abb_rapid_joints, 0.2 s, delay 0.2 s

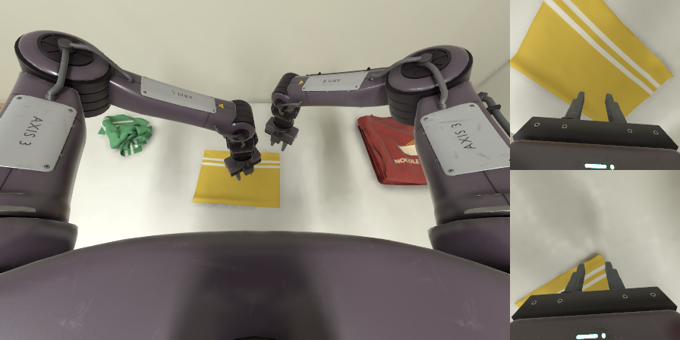R joints 90 11 -126 66 -54 11 2, 569 -93 878, 5 1 -100, -52 -85 -3, 38. L joints 94 12 -124 94 -57 0 22, 436 40 887, 2 1 -100, 51 -86 0, 39. Torso joints 820. Base. Head 0 62. Camera 122 0 1511, 47 0 -88, 0 -100 0
T_ROB_R: MoveAbsJ [90.3,10.6,-126.1,66.3,-54.4,11.4,1.8], vmax, fine, tool0;
T_ROB_R: g_MoveTo 37.7;
T_ROB_L: MoveAbsJ [93.8,11.9,-123.9,94.2,-56.9,0.2,22.4], vmax, fine, tool0;
T_ROB_L: g_MoveTo 39.0;
Set_torso [819.9];
Set_base [0.0,0.0,0.0];
Set_head [0.1,61.9];

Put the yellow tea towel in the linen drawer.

T_ROB_R: MoveAbsJ [89.9,10.8,-125.8,67.0,-54.9,11.0,-13.1], vmax, fine, tool0;
T_ROB_R: g_MoveTo 40.7;
T_ROB_L: MoveAbsJ [92.9,3.2,-123.4,95.9,-56.8,-0.9,17.6], vmax, fine, tool0;
Set_base [0.0,-0.2,0.0];
